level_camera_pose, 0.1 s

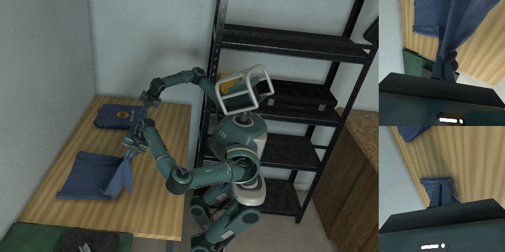R -173 918 1487, -39 91 14, 92 40 -6, 3. L -200 934 1101, -41 91 2, 91 41 -4, 4. Base. Camera 2025, 5 55 83, 100 -9 0
R457729622461591514592540494003 L450733525459591502591541496004 B500500500

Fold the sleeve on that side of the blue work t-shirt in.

R457729622461591514592540494002 L450733525459591502591541496001
